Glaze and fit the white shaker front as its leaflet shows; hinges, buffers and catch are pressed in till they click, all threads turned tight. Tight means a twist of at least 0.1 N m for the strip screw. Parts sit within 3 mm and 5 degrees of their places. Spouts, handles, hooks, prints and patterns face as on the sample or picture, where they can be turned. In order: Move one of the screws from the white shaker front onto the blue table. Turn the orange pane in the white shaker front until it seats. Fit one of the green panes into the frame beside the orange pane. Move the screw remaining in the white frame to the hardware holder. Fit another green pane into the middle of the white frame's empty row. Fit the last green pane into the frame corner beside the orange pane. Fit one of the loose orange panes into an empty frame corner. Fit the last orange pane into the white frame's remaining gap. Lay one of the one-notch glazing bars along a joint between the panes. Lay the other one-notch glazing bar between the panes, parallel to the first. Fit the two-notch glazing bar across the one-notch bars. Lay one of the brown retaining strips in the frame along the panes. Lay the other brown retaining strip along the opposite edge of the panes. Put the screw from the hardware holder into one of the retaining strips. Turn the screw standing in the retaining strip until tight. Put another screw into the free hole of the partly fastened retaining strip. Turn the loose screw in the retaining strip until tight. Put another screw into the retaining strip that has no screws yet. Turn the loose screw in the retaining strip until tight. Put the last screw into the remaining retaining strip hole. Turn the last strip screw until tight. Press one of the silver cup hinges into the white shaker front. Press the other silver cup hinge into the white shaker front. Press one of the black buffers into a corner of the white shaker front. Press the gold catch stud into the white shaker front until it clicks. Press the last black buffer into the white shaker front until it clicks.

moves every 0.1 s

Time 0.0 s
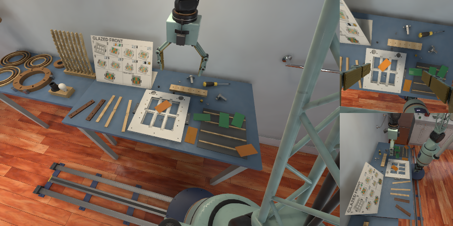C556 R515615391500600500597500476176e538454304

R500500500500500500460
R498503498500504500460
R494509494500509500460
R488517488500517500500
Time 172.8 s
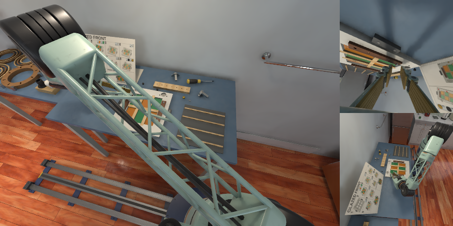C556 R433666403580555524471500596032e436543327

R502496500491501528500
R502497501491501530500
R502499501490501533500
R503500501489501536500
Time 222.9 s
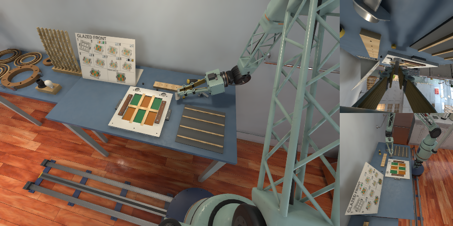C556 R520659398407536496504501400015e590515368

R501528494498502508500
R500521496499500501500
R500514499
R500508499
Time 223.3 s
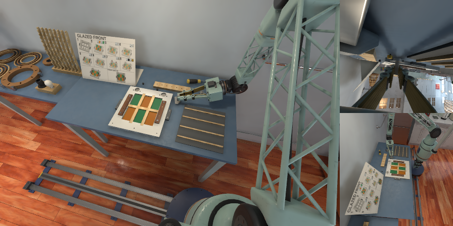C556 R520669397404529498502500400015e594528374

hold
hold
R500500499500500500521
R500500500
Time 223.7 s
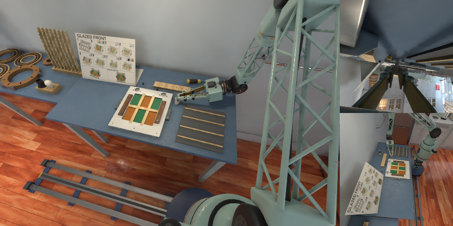C556 R520669397405530498502501400015e594528374

hold
hold
hold
hold
R500500500500500499500
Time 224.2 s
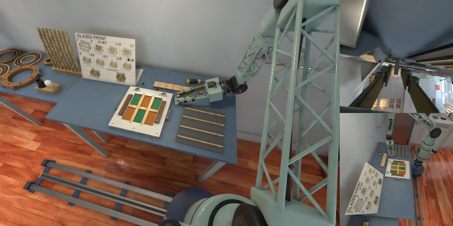C556 R520669397405530498502501400036e594529374

R499500500500500492500
R498500500500500485500
R497499499500500478500
R498501499500500473500
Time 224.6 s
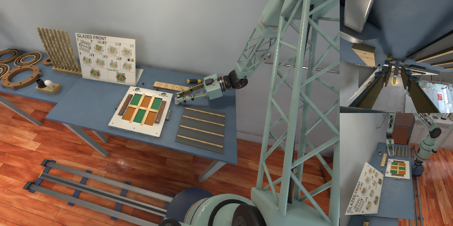C556 R520669397412547498502500400036e587516368

R497500499501499469500
R496499500501499467500
R495499500500500466500
R496499500500500468500
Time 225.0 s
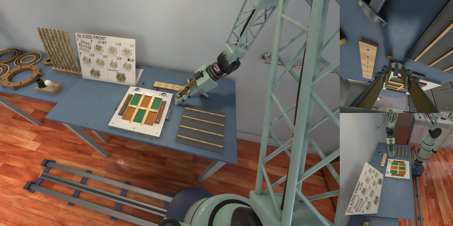C556 R519669397435576498502500400036e566492355

R496501500501500471500
R496502500501500475500
R496502500501499479500
R496502501501499482500
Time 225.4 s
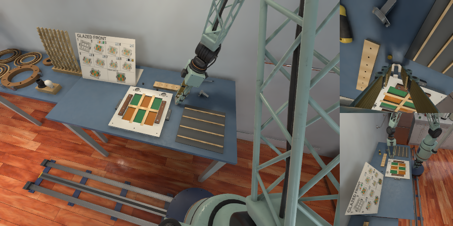C556 R517670396471596499502500400036e546483346

R497502501500500484500
R497502500500500486500
R497502500500500487500
R497503500501500488500
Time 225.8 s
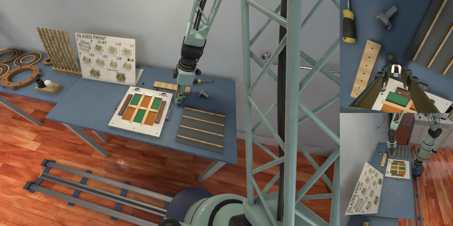C556 R516671396488599499502500400036e534482343

R498505500501500490500
R499505500500500493500
R500502500
hold
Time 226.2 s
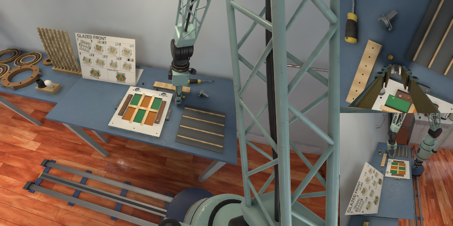C556 R515672397500600500502500400036e528483343

hold
hold
R500501500500500500490
R500501500500500500490
R500501500500500500490
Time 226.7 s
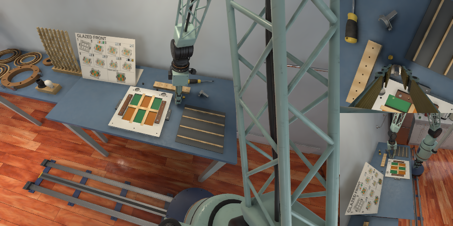C556 R515672397500600500502500400036e528483343

hold
R500500500500500500482
hold
hold
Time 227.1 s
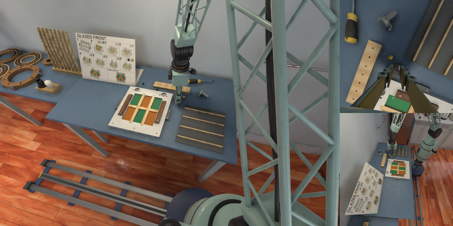C556 R515672397500600500502500400025e528483343

hold
hold
hold
hold
R500493500
